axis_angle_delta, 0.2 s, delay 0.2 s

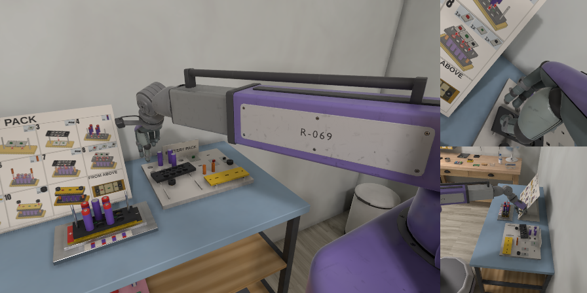R 733 245 950, 0 0 -100, 100 -2 0, 20, tips 14 30 122, 24 65 123, 7 65 123, -9 31 78, -18 32 69. Base. Camera -9 408 1317, 79 -45 -42, -50 -87 0

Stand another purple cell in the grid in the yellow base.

position: 5.8 -8.5 -1.2; rotation: -0.01 0.08 -1.00 0.5; gripper: 2.0; thumb: 0.0 0.0 0.0; index: 0.0 0.0 0.0; middle: 0.0 0.0 0.0; ring: 0.0 0.0 0.0; little: 0.0 0.0 0.1
base: 0.0 0.0 0.0
